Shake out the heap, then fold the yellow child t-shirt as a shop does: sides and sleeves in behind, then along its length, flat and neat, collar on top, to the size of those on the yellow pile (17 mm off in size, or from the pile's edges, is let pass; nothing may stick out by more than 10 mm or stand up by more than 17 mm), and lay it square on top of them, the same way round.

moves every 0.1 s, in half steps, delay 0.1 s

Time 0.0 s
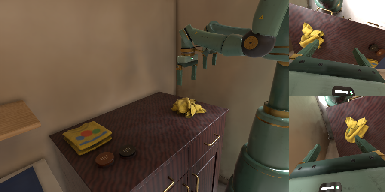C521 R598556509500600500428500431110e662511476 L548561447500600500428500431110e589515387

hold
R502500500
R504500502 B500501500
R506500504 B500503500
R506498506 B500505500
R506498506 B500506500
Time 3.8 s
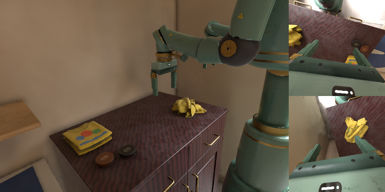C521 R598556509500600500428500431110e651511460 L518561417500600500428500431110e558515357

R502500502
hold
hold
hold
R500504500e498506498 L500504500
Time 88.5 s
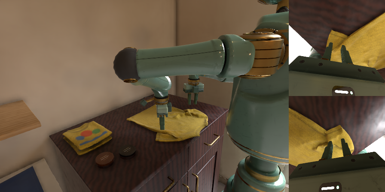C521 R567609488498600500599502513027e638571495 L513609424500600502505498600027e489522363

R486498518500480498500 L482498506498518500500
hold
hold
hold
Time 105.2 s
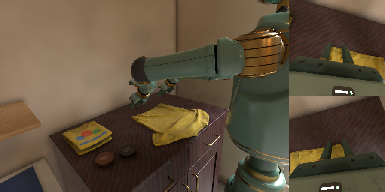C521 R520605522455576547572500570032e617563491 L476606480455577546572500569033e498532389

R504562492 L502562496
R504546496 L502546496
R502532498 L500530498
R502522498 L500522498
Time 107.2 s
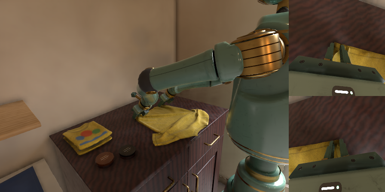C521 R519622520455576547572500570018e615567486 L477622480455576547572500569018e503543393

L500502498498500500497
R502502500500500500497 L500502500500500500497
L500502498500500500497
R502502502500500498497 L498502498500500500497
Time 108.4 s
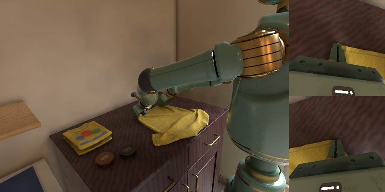C521 R519622519455576547572500570004e615567486 L477622480456576547572499569003e503543393

R500482502 L500482500
R500462504 L500460500
R502448506 L500446502
R504448504 L502446502
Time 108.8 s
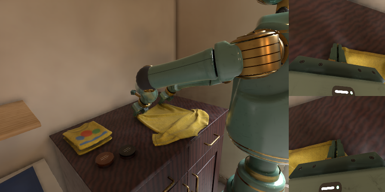C521 R519618520455576546572500570004e615567488 L477619481456577547572499569003e501540392

R502448504 L500446502
R500452504 L500452504
R498474508 L498474506500500502500
R494498510502500502500 L494496508
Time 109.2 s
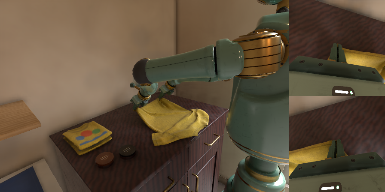C521 R519607521455576546572500570004e616564491 L477607481456577547572499569003e499534390

R492510512502500504500 L492510510502500504500
R492510512504500504500 L492512512
R494510510 L494512510504500504500
R494510510504500502500 L494510510
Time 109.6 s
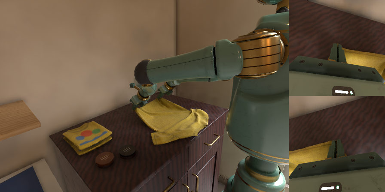C521 R518609523454575548572500570004e615563490 L475609484454575547572500569003e500535392

R492510510 L494510510504500502500
R492510510502500504500 L494510510502500502500
R496506506 L496506504502500502500
L498502500
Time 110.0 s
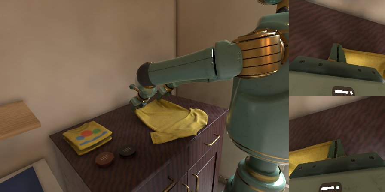C521 R516611526452573549572500570004e614563489 L474611486453574549572500569003e502538394

hold
hold
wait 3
R512466490504494504500 L512464490504506504500
R522432481508488508500 L522430479508512508500
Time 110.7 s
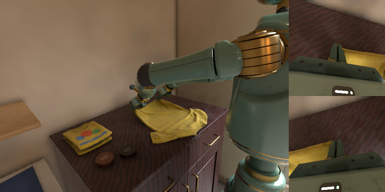C521 R516611526452573549572500570004e614563489 L474612486453573549572500569003e502538394

R529414475510484510500 L527412471512516510500
R529414475510484512500 L529414471512516510500
R527414477510484512500 L525414473512516508500
R525416477508484510500 L525414475510516508500e477456447
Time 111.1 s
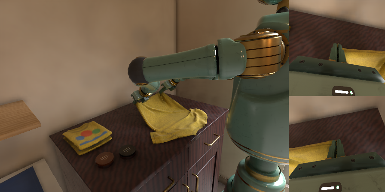C521 R521596521443566548565500576004e625564496 L479596481454566559579500562003e495530383

R525418477508484510500 L525416475510516508500e481458450
R525420477508486512500 L525420477512514508500e485466452
R525422477506488512500 L523422477512512508500
R526420479506490512500 L523420477512512508500
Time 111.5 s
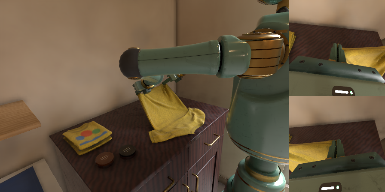C521 R527579516433558545556500583004e634561501 L485579476457559569585499553003e490522372

R526422479506488512500 L523422477512512506500
R525420477508488512500 L525422477512512506500
R525420477508488512500 L525422477512512506500
R527422477506488512500 L523420477512510508500
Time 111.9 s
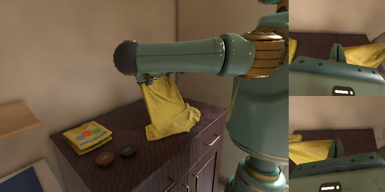C521 R532563512424550542549500587004e641557505 L490563471461551577589499546003e489517362

R527422477506488512500e526480513 L523420477512510508500
R525420477506488512500 L525422477512512506500
R524414479506488512500 L523416477512514504500
R524410481504486512500 L522410479512516504500
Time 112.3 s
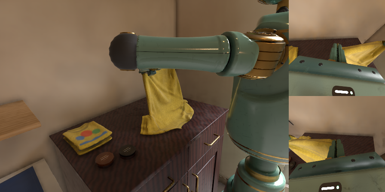C521 R537547507417541538541500591004e646552509 L495547467465542584592500539003e489512354

R524410481502484512500 L522408481512516504500
R524408483502484510500 L524410483512516502500
R524408483504484510500 L524408483510516502500
R524408481504484512500e516462512 L522408481510516504500e511462462
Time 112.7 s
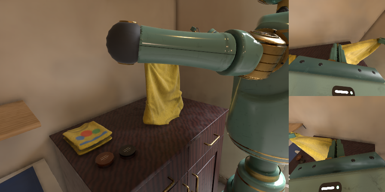C521 R542528503411534530532501595004e651544512 L500528463474534590596499528003e490506345

R524408479504484512500e514466510 L522408479512516504500
R524408481504484512500 L522408479512516502500
R524408481502484512500 L522408481512516502500
R522414483502486510500 L522414483510514502500
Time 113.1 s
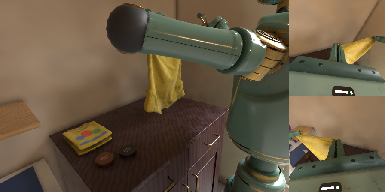C521 R547509500405525520521500598004e654535514 L504509459484526595599499517003e493500337

R514444490502490506500 L514446488506508502500
L506478494
L500498500
R500500500
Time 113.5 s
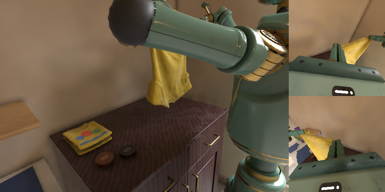C521 R550498497403521513513499599004e655530515 L507497456490521597599500511003e495496333

hold
hold
hold
R502498500 L500500498
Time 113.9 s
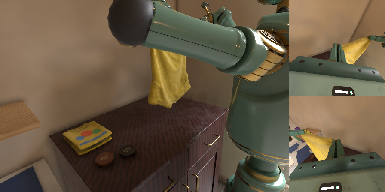C521 R550498497403521513513499599004e656530515 L507498456490521597599500511003e495496333

hold
hold
R502498498 L502498498
hold
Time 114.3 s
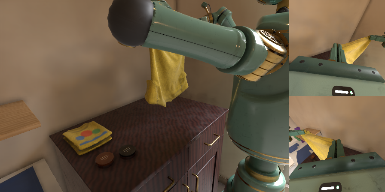C521 R550497497403521513513499599004e656530515 L507498456490521597599500511003e495496333

B500503500
B500512500
B500524500
B500532500
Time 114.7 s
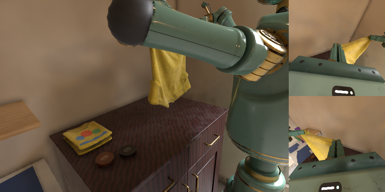C521 R550497497403521513513500599004e654530514 L507497456490521597599500511003e493496332

B500532500
B500525500
B500513500
hold
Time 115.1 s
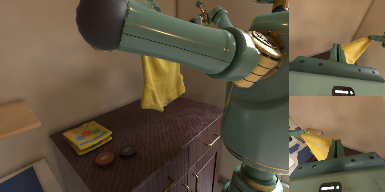C521 R539497486403521513513499599004e645530506 L496498445490521597599499511003e484496323

hold
hold
hold
R498500496 L498500496
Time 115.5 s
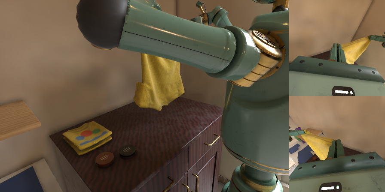C521 R540497487403521513513500599004e645530505 L497497446490521597599500511003e484496323

R502510502e510496502 L502510502e492528506
R502528504e520500506 L502528504e484562512
R500542502e520510508 L498544502e480586514
R498544498e514518508 L498544498e482588516
